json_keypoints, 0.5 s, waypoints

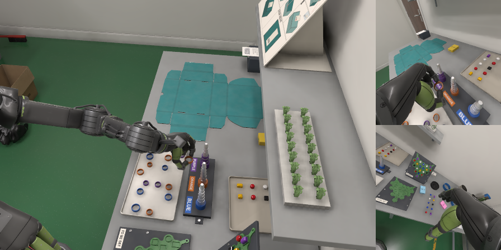R 445 -103 333, 0 0 -100, 100 0 0, 96, tips 15 -12 123, 21 106 124, 4 106 125, -13 107 122, -28 104 102. L 598 357 116, 39 1 -92, -12 -99 -6, 12, tips 17 -27 107, 18 -64 108, 7 -43 69, -10 -41 61, -22 -40 55. Base. Camera 787 -288 913, -21 69 -69, 95 30 1
{"right": {"points": [445.0, -102.5, 453.4, 386.8, -102.7, 333.6, 502.8, -102.8, 333.3], "thumb": [15.0, -12.0, 123.1], "index": [21.1, 105.6, 124.2], "middle": [4.0, 106.3, 125.3], "ring": [-12.5, 106.7, 121.6], "little": [-28.1, 104.4, 102.2]}, "left": {"points": [551.2, 356.5, 226.8, 596.4, 341.7, 115.5, 600.3, 373.2, 117.4], "thumb": [17.4, -26.9, 106.6], "index": [18.0, -63.8, 108.5], "middle": [6.6, -43.5, 68.6], "ring": [-9.7, -40.8, 60.9], "little": [-21.5, -39.8, 55.3]}, "base": [0.0, 0.0, 0.000]}

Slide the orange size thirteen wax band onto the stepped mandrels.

{"right": {"points": [445.0, -102.8, 453.5, 386.8, -103.0, 333.6, 502.8, -103.1, 333.4]}, "left": {"points": [594.3, 344.7, 240.6, 641.3, 342.7, 129.2, 638.3, 371.2, 131.2], "thumb": [17.1, -27.6, 105.7], "index": [17.7, -60.3, 106.6], "middle": [6.5, -43.5, 68.7], "ring": [-9.8, -40.8, 61.6], "little": [-21.2, -39.6, 55.6]}, "base": [0.0, -0.1, 0.000]}
